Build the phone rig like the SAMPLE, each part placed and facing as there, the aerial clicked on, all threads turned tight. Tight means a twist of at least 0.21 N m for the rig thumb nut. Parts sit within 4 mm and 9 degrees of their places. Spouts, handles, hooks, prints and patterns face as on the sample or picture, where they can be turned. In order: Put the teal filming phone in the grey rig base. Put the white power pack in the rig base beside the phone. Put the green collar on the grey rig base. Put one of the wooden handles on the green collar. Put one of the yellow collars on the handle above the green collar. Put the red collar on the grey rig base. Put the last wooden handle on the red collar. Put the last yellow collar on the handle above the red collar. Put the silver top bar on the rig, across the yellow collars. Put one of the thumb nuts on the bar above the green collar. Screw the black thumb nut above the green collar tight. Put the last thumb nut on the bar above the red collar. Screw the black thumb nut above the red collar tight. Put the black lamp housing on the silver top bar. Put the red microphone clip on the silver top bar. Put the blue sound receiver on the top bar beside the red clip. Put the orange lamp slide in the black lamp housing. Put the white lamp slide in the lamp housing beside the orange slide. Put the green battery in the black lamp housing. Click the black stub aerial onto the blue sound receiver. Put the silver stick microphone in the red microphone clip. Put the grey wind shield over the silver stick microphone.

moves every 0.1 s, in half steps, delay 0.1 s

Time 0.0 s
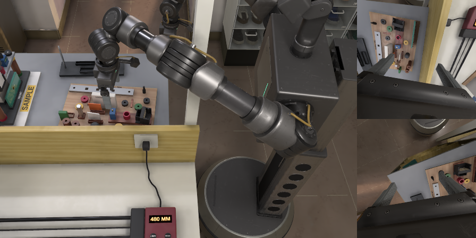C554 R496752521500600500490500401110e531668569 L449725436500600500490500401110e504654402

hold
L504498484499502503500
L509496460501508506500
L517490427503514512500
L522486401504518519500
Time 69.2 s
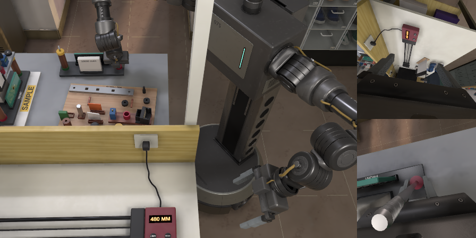C554 R435800542497591542600500507041e425694553 L545713335443582497506500400110e640674357

R502496499
R501478497
R499458491499498498500
R496446465497492499500
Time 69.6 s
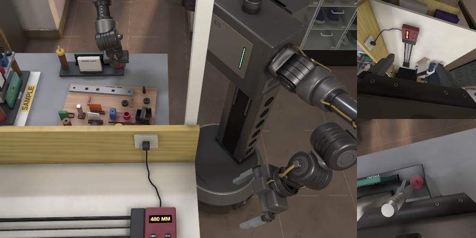C554 R435797542497591542600500507045e425693553 L544713335443582497506500400110e640674357

R492444432497484499500
R485448400497476499500
R479458380497472499500e503462403
R473466372495470499500e510464399
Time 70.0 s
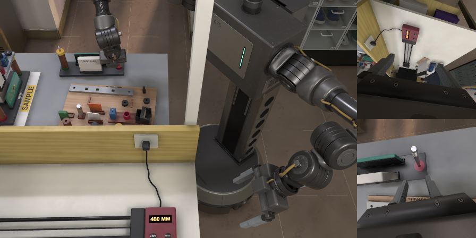C554 R432787527492592539598500519045e426685546 L545712335443582497506500400110e640674357

R467470371495468499500
R463472375495468499500
R458474374495468499500
R451474378493468497500
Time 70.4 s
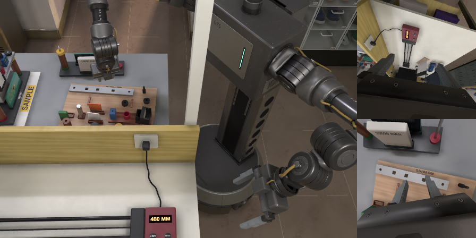C554 R425781501485593534591500540045e428679526 L545713335443582497506500400110e640674357

R446474378493466497500
R441474381493468497500e527488424
R438474384495468499500e532488421
R431476388495468499500
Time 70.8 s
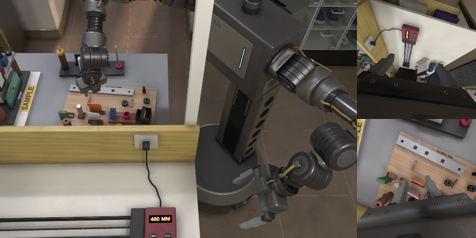C554 R414775476481595526580499560045e432677511 L544713335443582497506500400110e640674357

R426480391496468498500
R422488397496470498500
R426500407496472498500
R444514433496478498500
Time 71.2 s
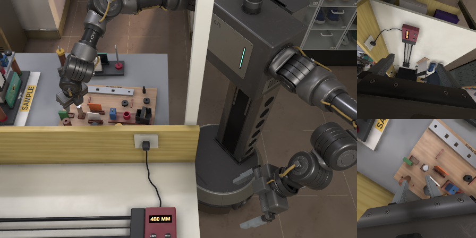C554 R400772455479596519565499576045e440680493 L545713335443582497506500400110e640674357

R465524460497486499500
R482520485
R492510498
hold
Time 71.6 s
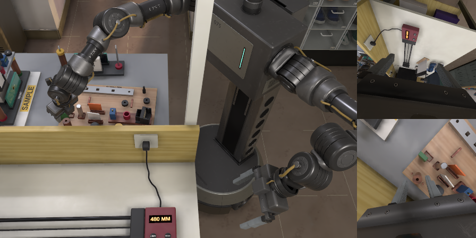C554 R393775447478596516559499581045e446689482 L545713335443582497506500400110e640674357

hold
hold
R500500500
R500504500
R500520500e497522499
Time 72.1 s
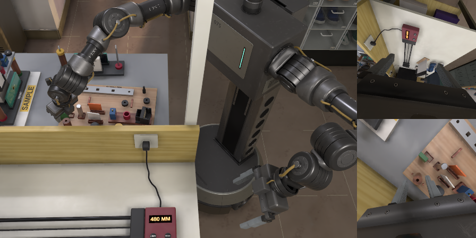C554 R393775447478596516559500581045e446690482 L545713335443582497506500400110e640674357

R502540499e498542497
R502550499e500548493
R500550500e504542491
R500542500e505536492
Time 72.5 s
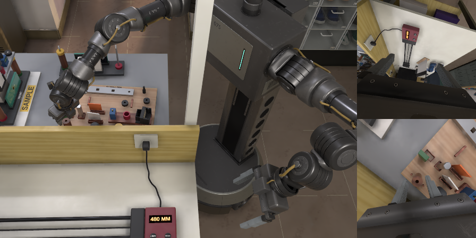C554 R394782447478596516559500581045e446696481 L545713335443582497506500400110e640675357

R501534502498500501474e501532497
R500518500e500520500
Re498502501
hold
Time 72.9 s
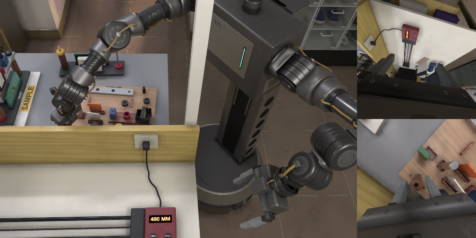C554 R394789447478596516559500581044e447702481 L545712335443582497506500400110e640674357

hold
hold
R500496500
R500480500
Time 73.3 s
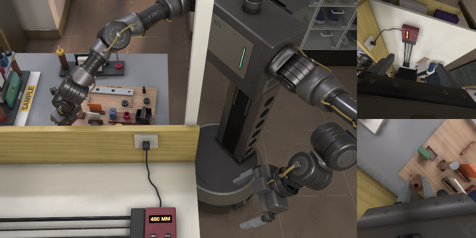C554 R394789447478596516559500581027e447702481 L545713335443582497506500400110e640674357

R502456503
R507424519500502500500
R516402542502504499500
R530400573502508499500
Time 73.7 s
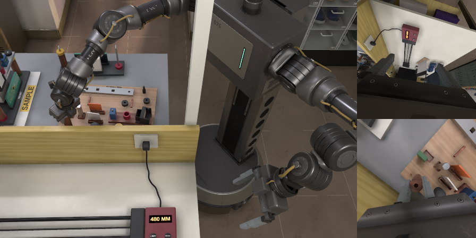C554 R394778449477596516559501580027e444695484 L544713335443582497506500400110e640674357

R542414598500510500500e452392619
R550434619499512498500e459400631
R555452632501514497500e474416628
R556464634501516497500e480440626
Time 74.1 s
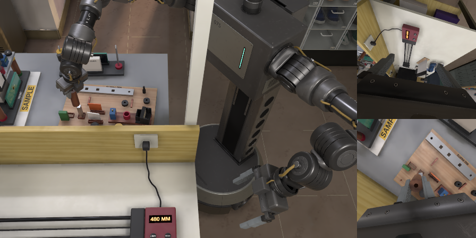C554 R403762469478596517565501576027e435673507 L544713335443582497506500400110e640674357

R555468632502516499500e493440621
R556470634501514497500e501448618
R559470635502514496500
R559468635501516497500
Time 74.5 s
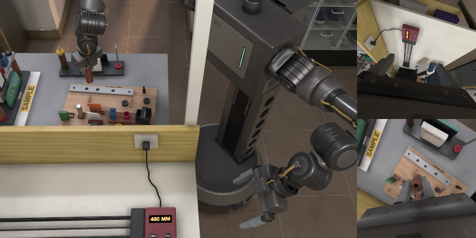C554 R414756495480596519572501570027e433661532 L544713335443582497506500400110e640674357

R556468634502516499500e516480625
R555470635502516499500e530470622
R556474634503514498500e536478623
R555482623502514499500e534500619
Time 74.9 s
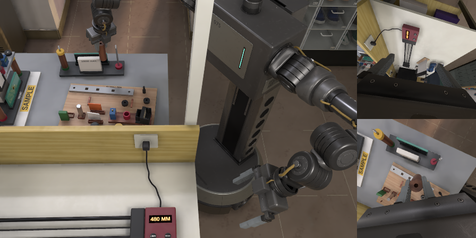C554 R425749522482596521578501562027e436656558 L544713335443582497506500400110e640674357

R548494609502512499500e529518608
R533508578502508499500e520522572
R518520545503506498500
R509516518
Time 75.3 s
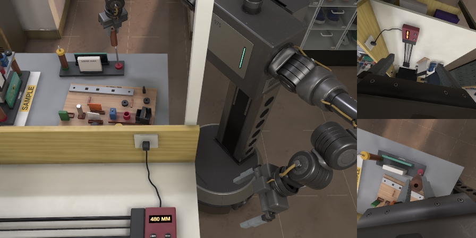C554 R434749541484596522582501557027e442658579 L545712336443582497506500400110e640674357

hold
R500500500500500500500
R501500502
hold
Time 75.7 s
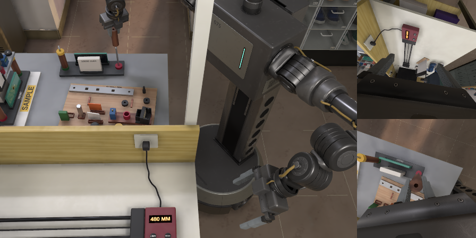C554 R434750542485596523583500556027e442660580 L545713335443582497506500400110e640674357

R498502501
R498504501
R500506500
R500510500
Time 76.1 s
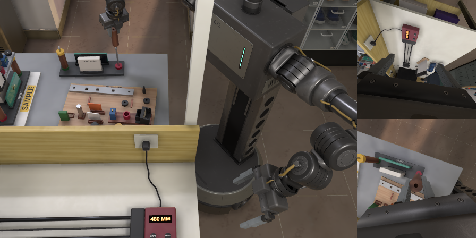C554 R434751542485596523583500556027e442660581 L544713335443582497506500400110e640674357

R501510502
R501512502
R500512500
R500512500
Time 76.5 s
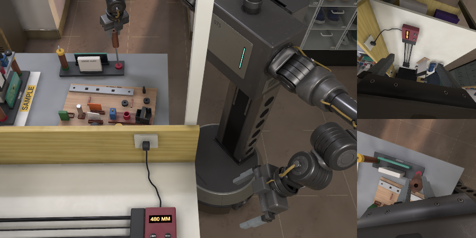C554 R434753542484596523583500556027e441661581 L545713335443582497506500400110e640674357

R502510499
R502510499
R500510500
R500510500
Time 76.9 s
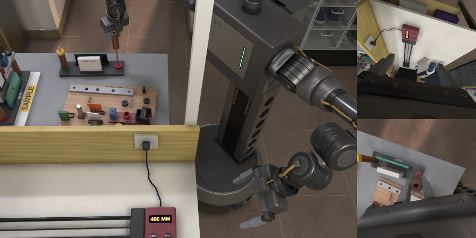C554 R434755542484596523583500556027e440663580 L545713335443582497506500400110e640674357

R500508500
R500500500
hold
hold
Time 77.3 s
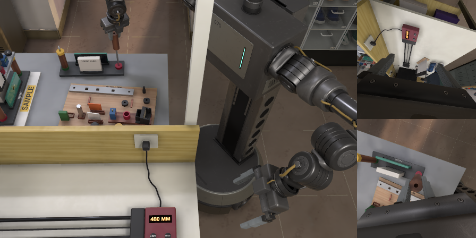C554 R434756542484596523583500556027e440663579 L545713335443582497506500400110e640674357

hold
hold
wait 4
R500502500
R500504500
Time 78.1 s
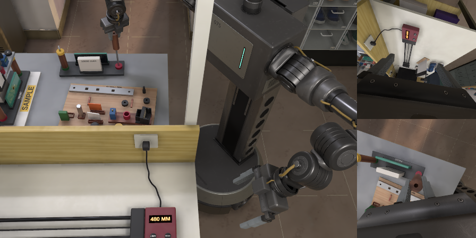C554 R434756542485596523583500556027e440663579 L545713335443582497506500400110e640674357

R500504500
hold
hold
hold
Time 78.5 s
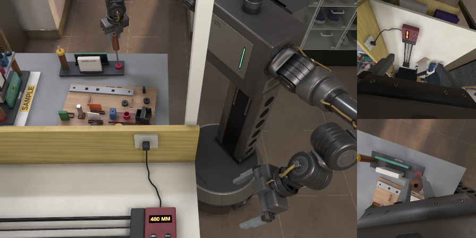C554 R434757542485596523583500556027e440664579 L545713335443582497506500400110e640674357

hold
hold
R501500502
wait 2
R501522502
R501546502
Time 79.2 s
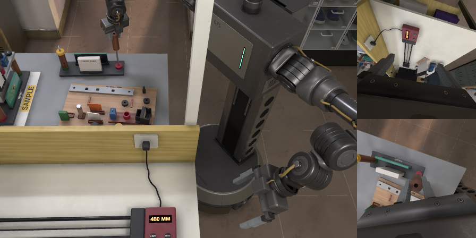C554 R434757542484596523583500556027e440664580 L545713335443582497506500400110e640674357

R501564502
R500570500
R501570502
R503568501
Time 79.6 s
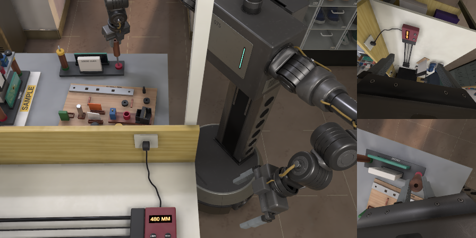C554 R434768542484596523583500556027e436670577 L544713335443582497506500400110e640674357

R503558501
R501546502e488540491
R501534502
R501526502
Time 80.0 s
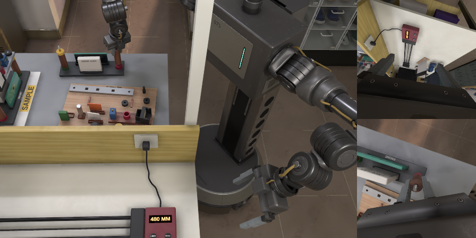C554 R434780542484596523583500556027e432679573 L544713335443582497506500400110e640674357

R501514502
hold
hold
R501500502500500500513
hold
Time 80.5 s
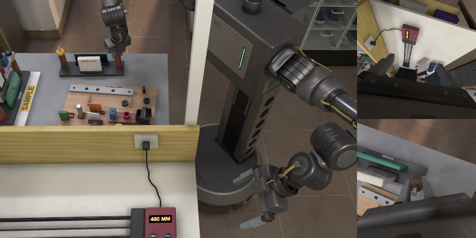C554 R434783542485596523583500556027e432681573 L544713335443582497506500400110e640674357

hold
hold
R501496497
R501476495
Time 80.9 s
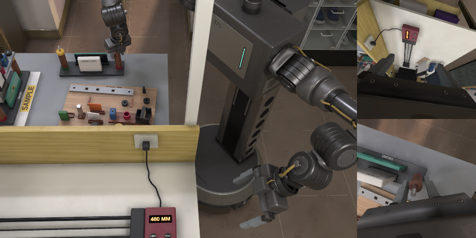C554 R434784543485596523583500556040e432682573 L545713335443582497506500400110e640674357

R508456486497504499510
R521448457496510498500
R535456426495518496500
R544476397492524495500
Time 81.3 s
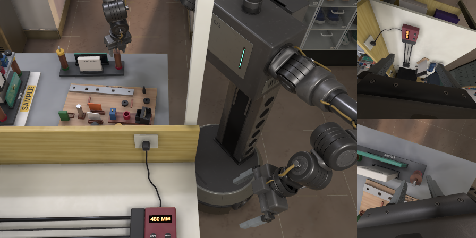C554 R436777539486597522585500553050e432677572 L544712335443582497506500400110e640674357

R547496379490528494500e484474379
R542510370490530494500
R535516367488530496500
R526520368487530494500
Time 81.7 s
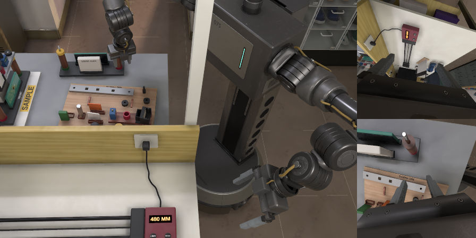C554 R445774516492598518593500537050e429671548 L545713335443582497506500400110e640674357

R519520368485530495500
R508522365486530497500e508516404
R501522365487530498500
R492526365487530498500
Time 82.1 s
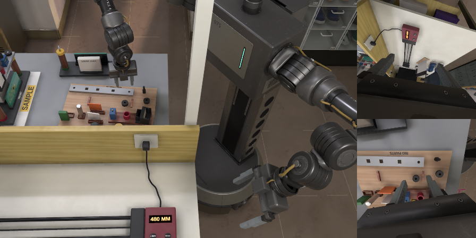C554 R449778489498599511599500517050e429674527 L544713335443582497506500400110e640674357

R485532369486530499500
R479546382487526501500
R476556400489522502500
R482558434492514502500
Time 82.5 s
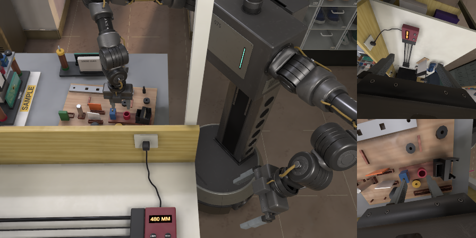C554 R447785463501600503600500497050e431682510 L545713335443582497506500400110e640674357

R488548468e507536473
R495528491498502501500e503518489
R497510499e501506497
R498502501
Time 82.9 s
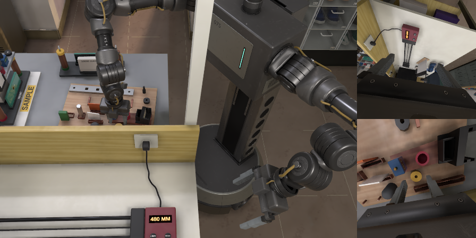C554 R444794454500600501600500490050e433690503 L544713335443582497506500400110e640674357

hold
hold
hold
R500522500
